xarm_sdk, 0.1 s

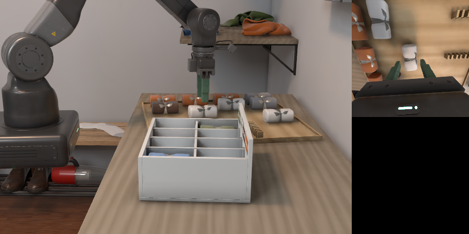R 545 130 78, 0 0 -100, 9 -100 0, 54. Base. Camera 363 -1267 419, 7 96 -28, 100 -7 0
arm.set_servo_cartesian([545.3, 130.4, 78.1, -179.8, 0.1, 5.0])
arm.set_gripper_position(416)
base.move(0.0, 0.0, 0.0)

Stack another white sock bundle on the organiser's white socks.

arm.set_servo_cartesian([545.6, 129.9, 67.4, -179.8, 0.1, 5.0])
